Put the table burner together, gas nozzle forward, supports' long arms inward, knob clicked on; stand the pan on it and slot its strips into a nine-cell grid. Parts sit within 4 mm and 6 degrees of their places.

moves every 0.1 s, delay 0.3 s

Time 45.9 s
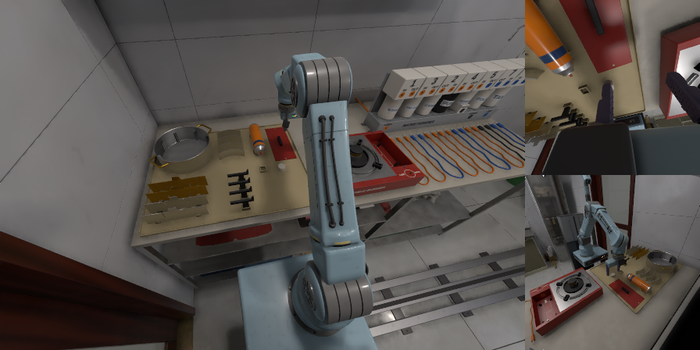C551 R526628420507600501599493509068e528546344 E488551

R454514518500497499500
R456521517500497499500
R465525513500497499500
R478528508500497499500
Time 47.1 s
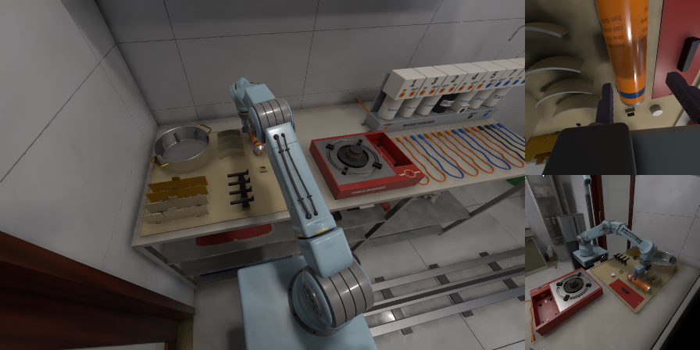C551 R490644435510599502598489519068e508573358 E488551

R502509500
R503518500
R502522500
R501519500
R501517500
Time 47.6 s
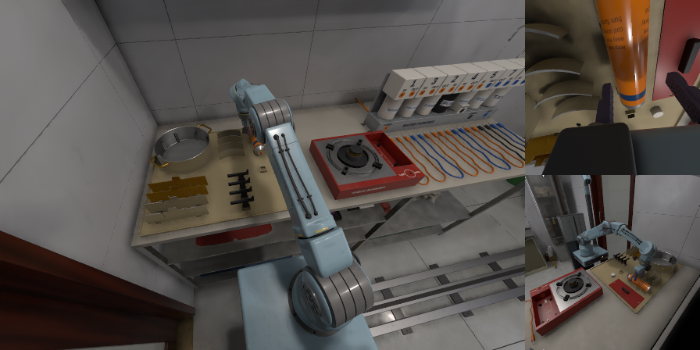C551 R490647435510599502598489519068e508574358 E488551

R502515500
R502510500501500500500
R501505500
hold
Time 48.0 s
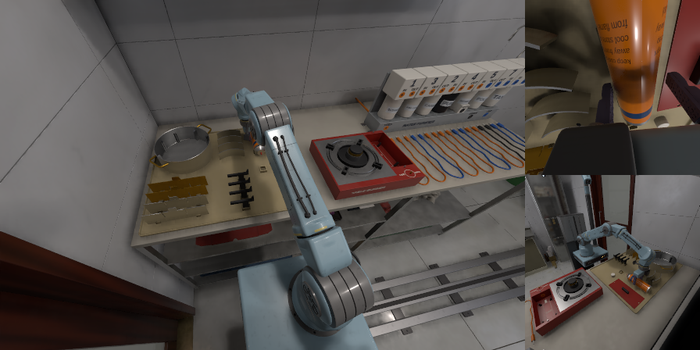C551 R491655435510599502598489519068e508577359 E488551

hold
R501500500500500500480
hold
hold
hold
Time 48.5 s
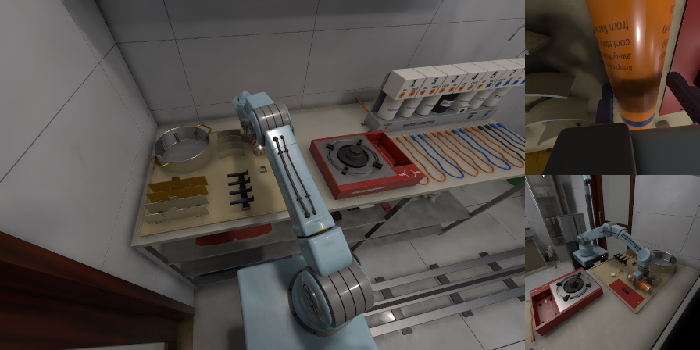C551 R491657435510599503598489519068e508577360 E488551

hold
hold
R499500500500500500492
hold
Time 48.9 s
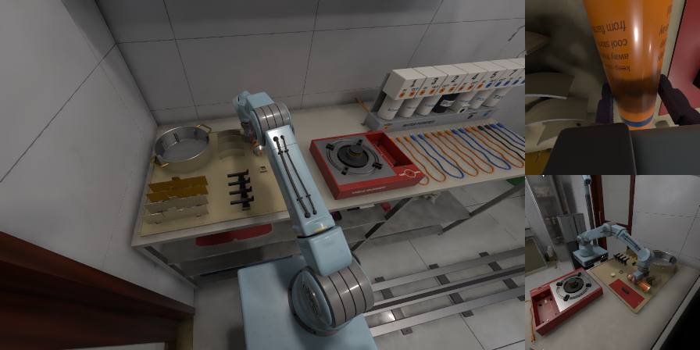C551 R491657435510599503598489519053e508577360 E488551

hold
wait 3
R500492500
R500484500
R502475500
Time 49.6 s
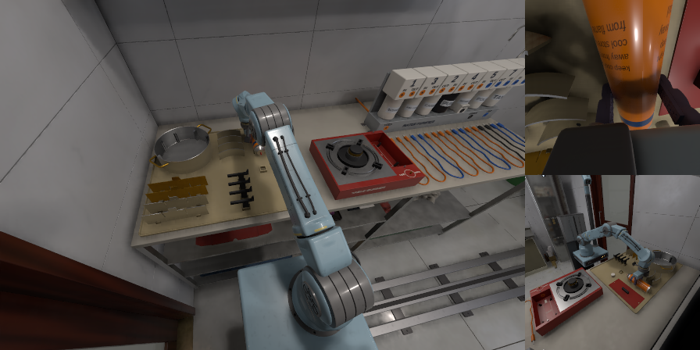C551 R491657435510599503598489519053e508577360 E488551

R503470500
R510461498500500501500
R518455497
R529456495499500501500
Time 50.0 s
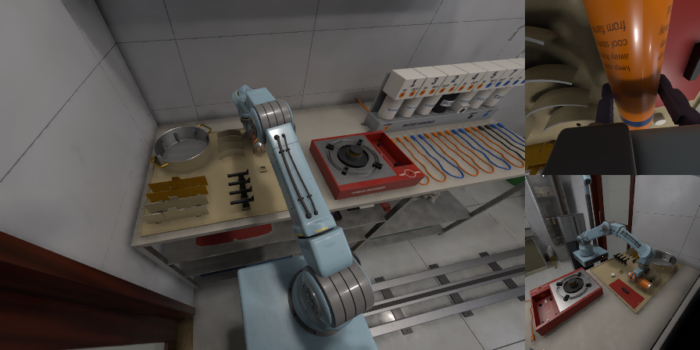C551 R491650435510599503598489519053e508575358 E488551

R535464494
R543473492
R548479491500500501500
R551486491
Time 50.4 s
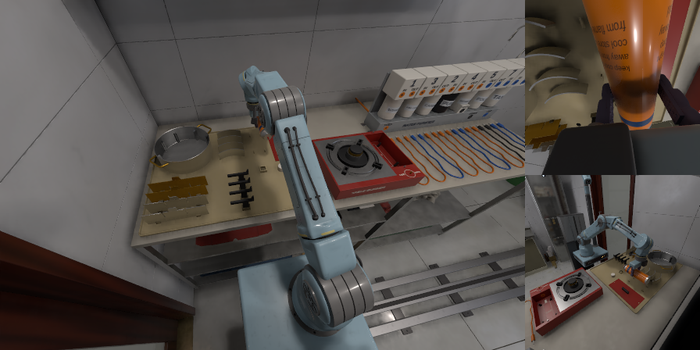C551 R501632433509600503598491519053e514564355 E488551

R551492492
R552496491500499501500
R552498491
R553499491
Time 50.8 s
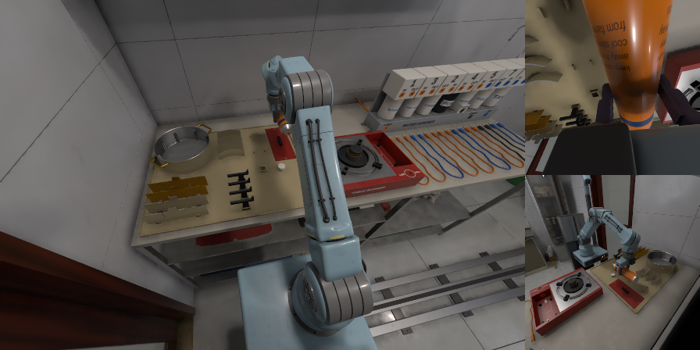C551 R522624429507600502598492519053e525553350 E488551

R552499491499500500500
R552499491
R552499491500501501500
R552500491
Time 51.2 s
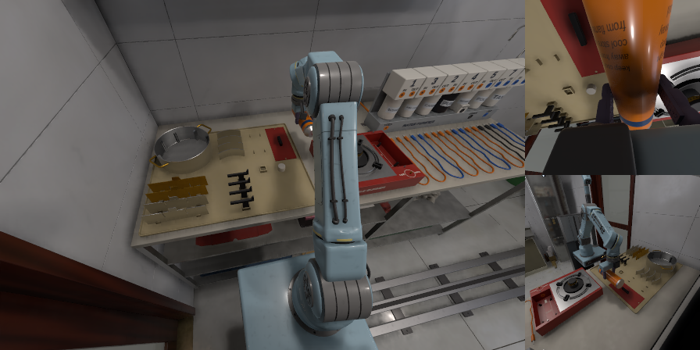C551 R545623425506600502598494520053e537548346 E488551

R552499491
R552499491500500500500
R553499491500500501500
R553499491
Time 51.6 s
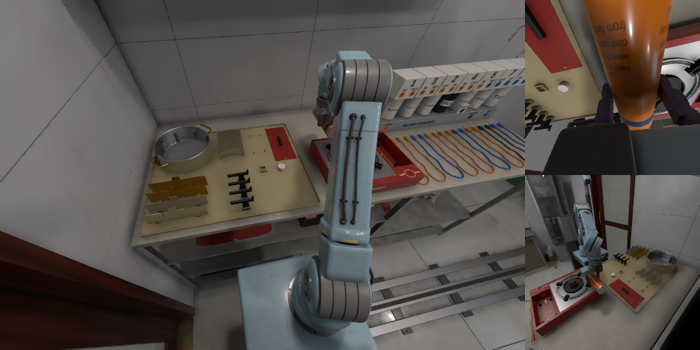C551 R567623421505600501598495520053e548546344 E488551

R552499491
R552500491500500501500
R552501492
R551503491
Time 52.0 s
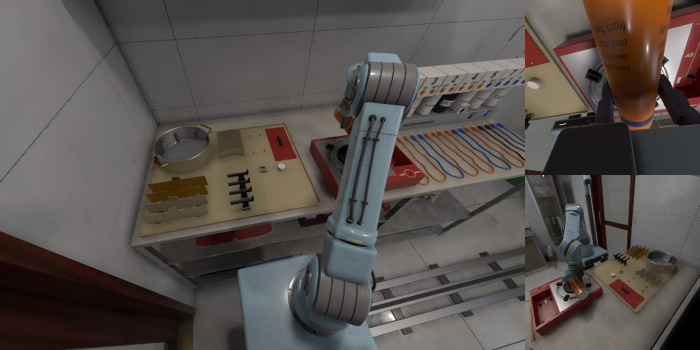C551 R590623417503600501598496520053e560547343 E488551

R551505491500500500500
R551508492500500501500
R549513492
R536518494
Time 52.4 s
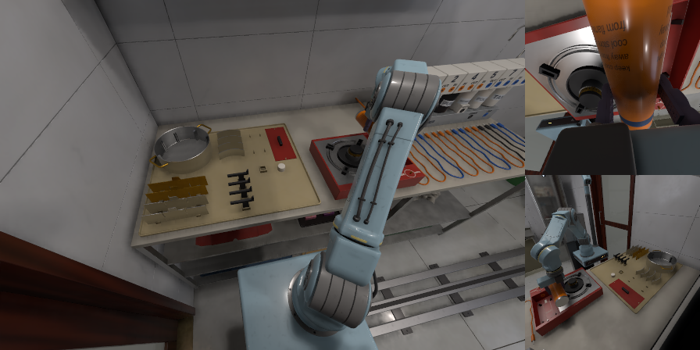C551 R613624412502600501598498520053e572551343 E488551

R522520496500500500500
R511516498
R504509499
hold
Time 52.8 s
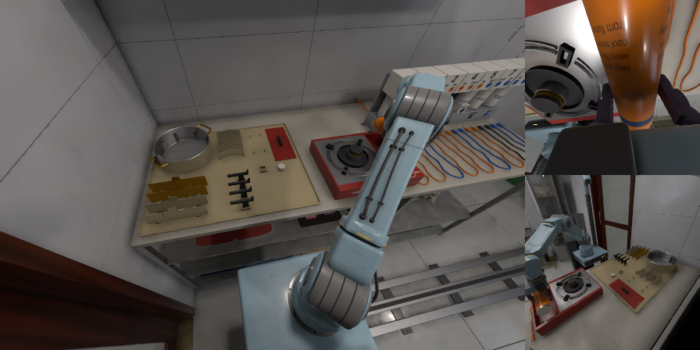C551 R631631409501600501598499520053e584559344 E488551

hold
hold
hold
hold
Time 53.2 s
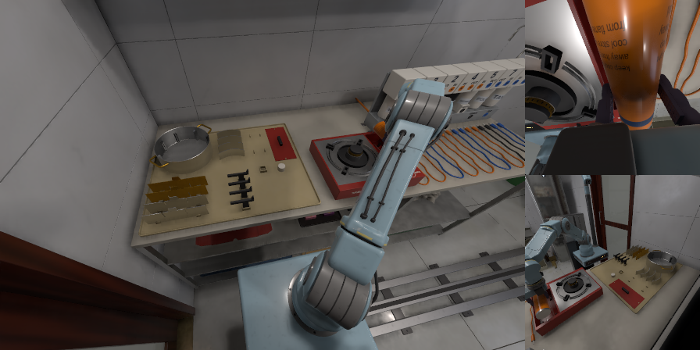C551 R633635409501600501598499520053e587562344 E488551

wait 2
R501506499
R502513498
R502513499
R500508500
R500513500500500500500
R500521499
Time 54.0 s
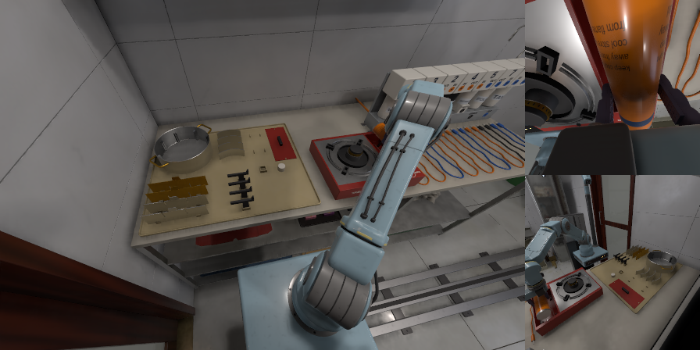C551 R633638408501600501598499520053e587563344 E488551

R500525500
R500524500
R500521500
R500516500
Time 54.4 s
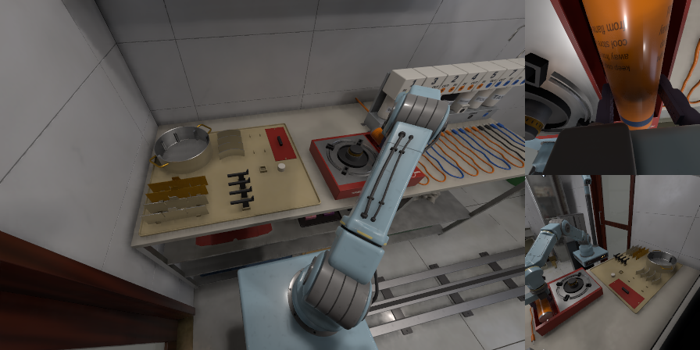C551 R634644408500600500598500520053e588565345 E488551

R500507500
hold
hold
R500501500499500500510
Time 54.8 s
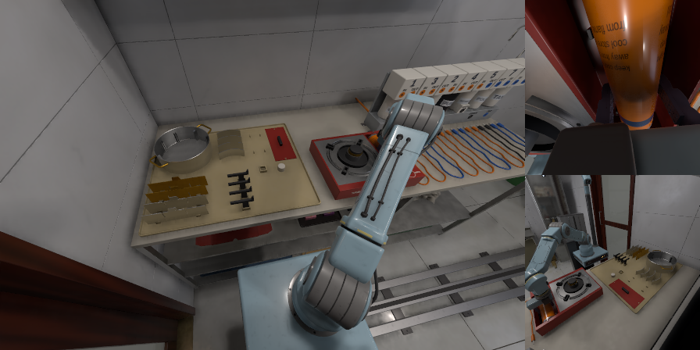C551 R633654408500600500598500520053e590569347 E488551

R500501500499500500506
hold
hold
R500499500
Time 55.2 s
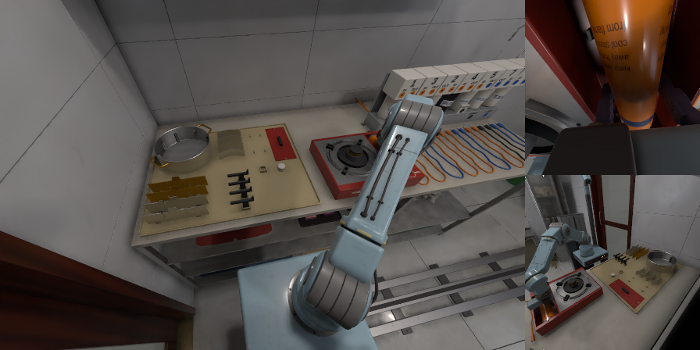C551 R634654408501600500598499520058e590569348 E488551

R499498499
R498492499
R499484500
R500478500
R500474500
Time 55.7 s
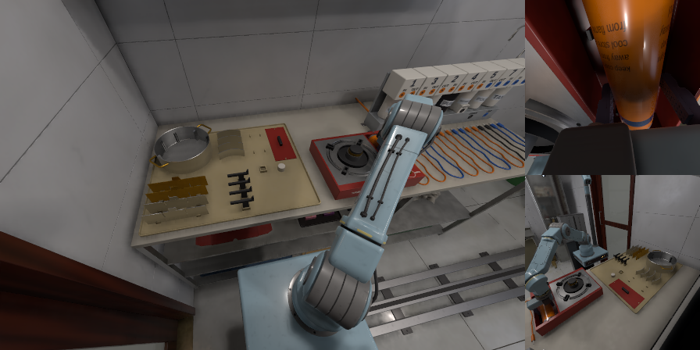C551 R633654408501600500598499520059e589569348 E488551

R495474501500500500471
R487478503
R474484507
R459489511
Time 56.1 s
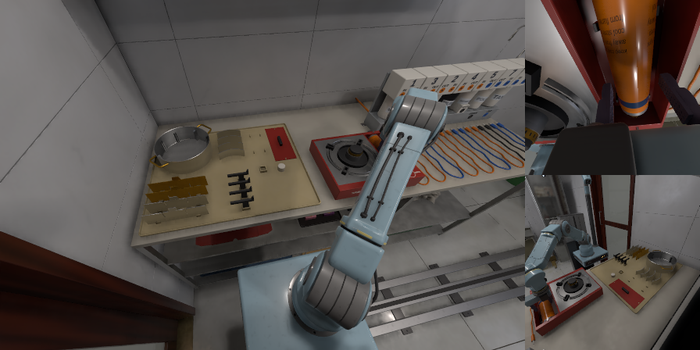C551 R633645408501600500598499520059e588565346 E488551

R450494513
R447498513
R447500513
R447499513
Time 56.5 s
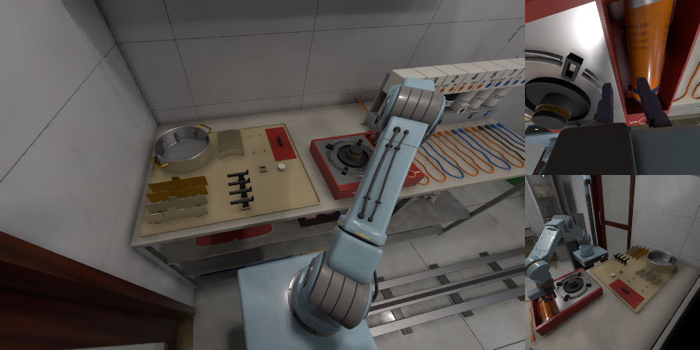C551 R622637411501600500598499520030e581559346 E488551

R446500513
R447500513
R447500513
R447500513
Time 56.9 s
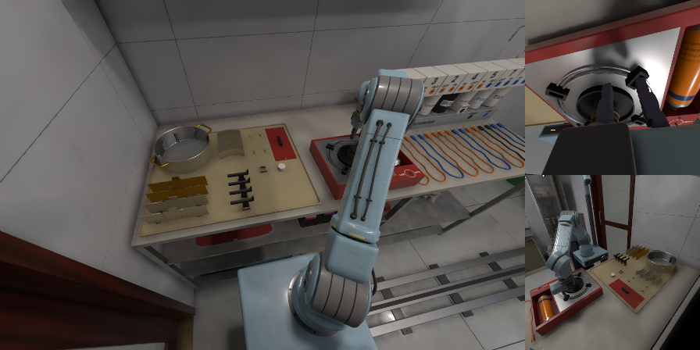C551 R599637417501600500598499520030e568555348 E488551

R447500513
R448501513
R447501513
R447501513501500500500
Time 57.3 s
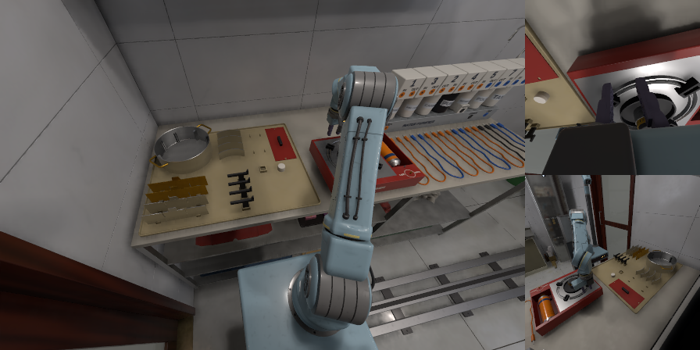C551 R576637423501600500598499520030e556553350 E488551

R447503514
R448506514
R448512513
R451517512
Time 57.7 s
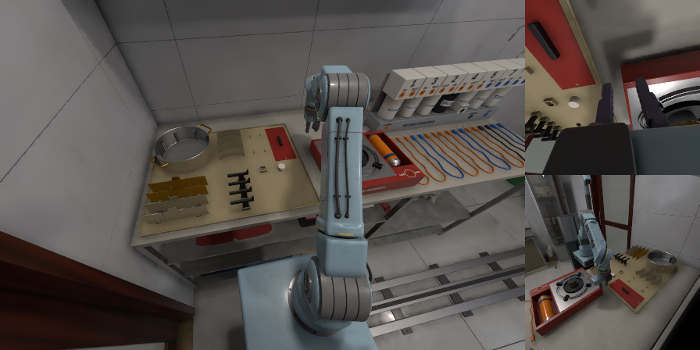C551 R552637429501600501598499520030e544556353 E488551

R460523510
R474527507
R487523503
R496514501
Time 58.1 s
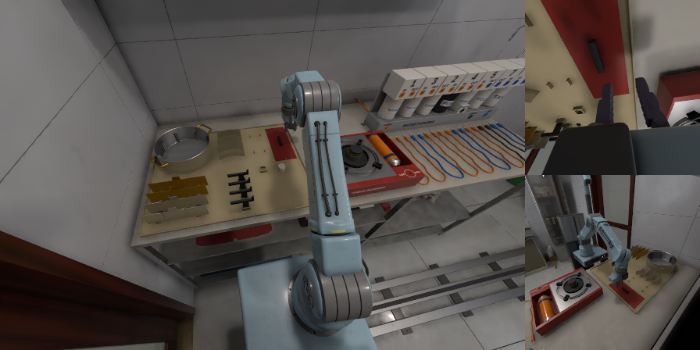C551 R530642435501600501598499520030e533563358 E488551

R499506500
hold
hold
hold
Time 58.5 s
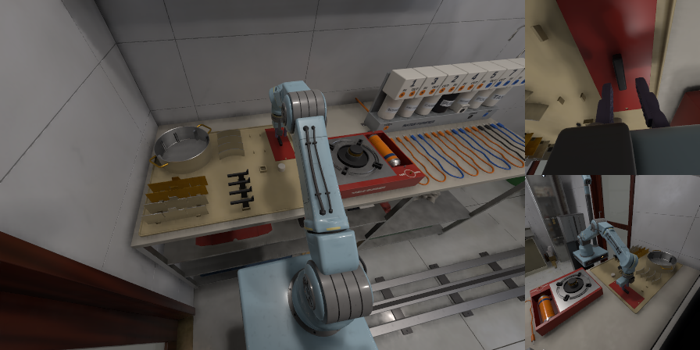C551 R523651437501600501598499520030e528569361 E488551

R501500500
hold
hold
hold
R501508500
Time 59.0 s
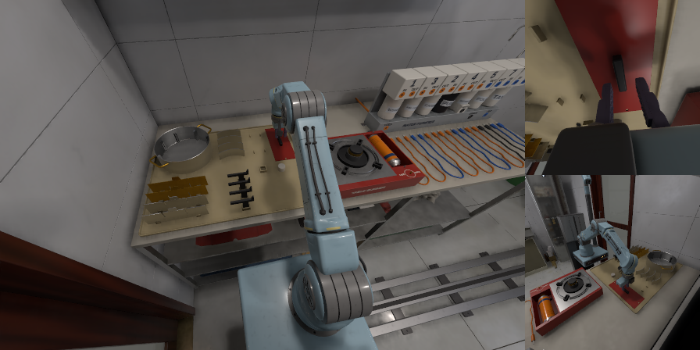C551 R523652437501600501598499520030e528569361 E488551

R502516500
R502518501
R502515500
R502510500
